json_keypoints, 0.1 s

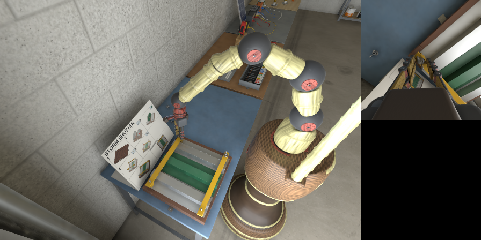R 592 162 905, 0 0 -100, -78 62 0, 34. Base. Camera 226 769 1834, 34 -57 -75, -87 -49 -3
{"arm": {"points": [592.3, 161.7, 1024.6, 612.8, 145.0, 904.6, 570.9, 178.4, 904.7]}, "base": [0.0, 0.0, 0.000]}

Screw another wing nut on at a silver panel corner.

{"arm": {"points": [593.1, 158.9, 1030.8, 614.0, 142.5, 910.7, 571.4, 175.2, 910.9]}, "base": [0.0, 0.1, 0.000]}
